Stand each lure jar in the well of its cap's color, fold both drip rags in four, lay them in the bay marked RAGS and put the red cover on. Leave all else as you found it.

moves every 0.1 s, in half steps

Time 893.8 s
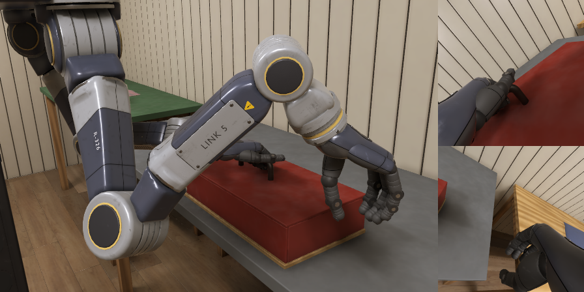C519 R544570378500600500598500517026t515526624i521567625m504568626r488568621l472570609e464572376 L522600477544589513419545462000t559401579i522447577m505447580r488450576l470448578e414582505

L496502501
hold
hold
L498494502
hold
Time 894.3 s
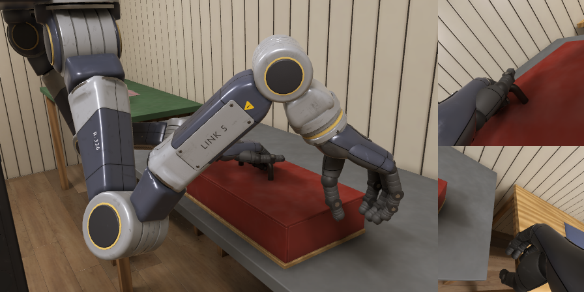C519 R544570378500600500598500517026t515526624i521567625m504568626r488568621l472570609e464572376 L522600477544589513419545462000t559401579i522447577m505447580r488450575l470448578e414582505

hold
hold
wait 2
L498504502i500500501m500500501r500500501
L498508502t503501500i500498504m500497507r500499506
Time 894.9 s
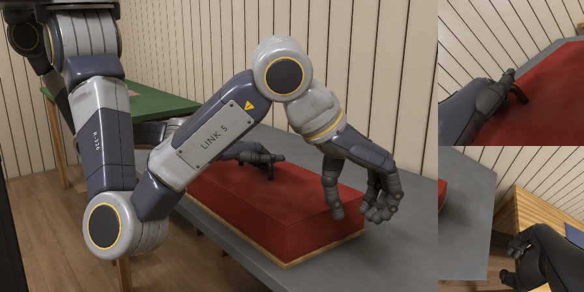C519 R544570378500600500598500517026t515526624i521567625m504568626r488568621l472570609e464572376 L522600477544589513419546462000t559401579i522447577m505447580r488450576l470448578e414582505

L496506501498500500500t504502501i500496511m500495512r500495512l500499501
Lt504502501i500495509m500491514r500493514
L498502502t504503501i500494508
L500502502t503503501i500496505
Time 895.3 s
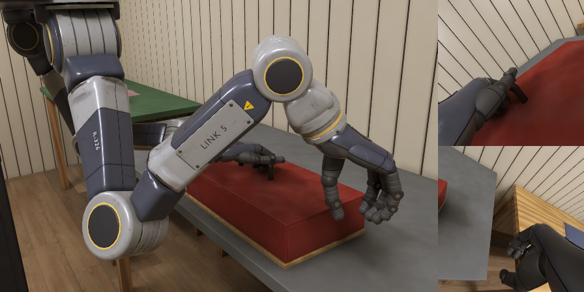C519 R544570378500600500598500517026t515526624i521567625m504568626r488568621l472570609e464572376 L522601477544589512419545462000t563403579i522442588m505439595r488444590l470447578e414582505

L507502507t503502501
L516498513r500499500
L521494517
L523486519t497499501
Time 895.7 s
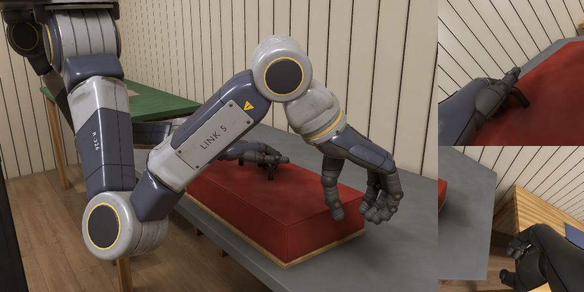C519 R544570377500600501598500517026t515526624i521567625m504568626r488568621l472570609e464572376 L526600479544589513419546462000t568406580i522440591m505438596r488442591l470447578e416581505

L514458513
L503426505t497499501
L495406497t499499500
L489396494t499499499
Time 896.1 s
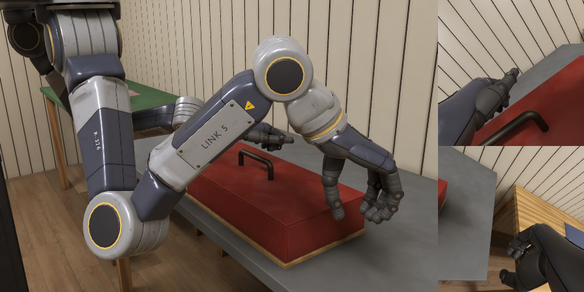C519 R545570378500600500598500517026t515526624i521567625m504568626r488568621l472570609e464572376 L528587481544589512419545462000t565405581i522440591m505438596r488442591l470447579e420579505

L485396493
L483404493
L487428493
L491452496
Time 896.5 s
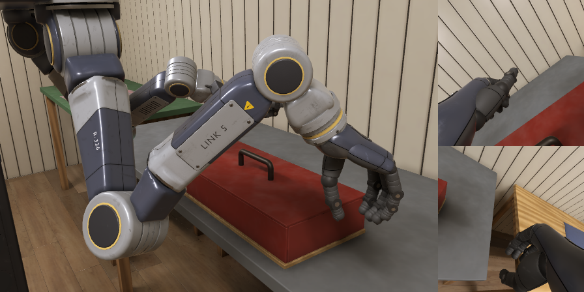C519 R544570378500600500598500517026t515526624i521567625m504568626r488568621l472570609e464572376 L525567479544589512419545462000t564404580i522440591m505438596r488442591l470447579e427575503

L494476499
hold
hold
hold
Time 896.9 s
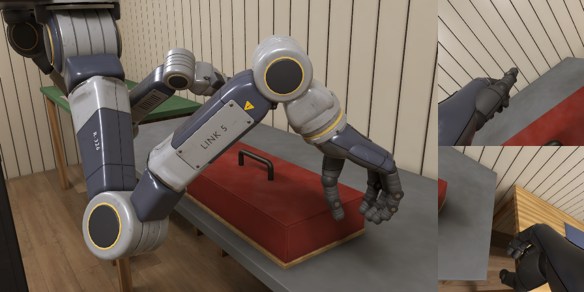C519 R544570378500600500598500517026t515526624i521567625m504568626r488568621l472570609e464572376 L524564479544589512419545462000t564404580i522440591m505438596r488442591l470447579e429575503

hold
hold
hold
hold
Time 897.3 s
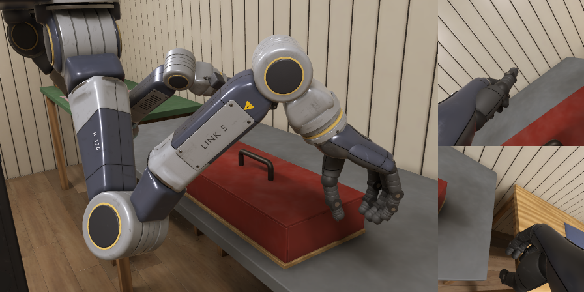C519 R544570378500600500598500517026t515526624i521567625m504568626r488568621l472570609e464572376 L524564479544589513419545462000t564404580i522440591m505438596r488442591l470447579e429575503

hold
hold
hold
hold
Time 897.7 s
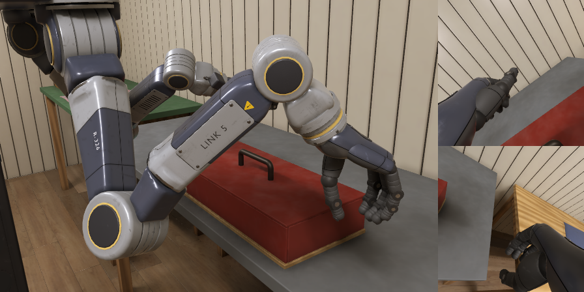C519 R544570378500600500598500517026t515526624i521567625m504568626r488568621l472570609e464572376 L524564479544589513419545462000t564404580i522440591m505438596r488442591l470447579e429575503

done
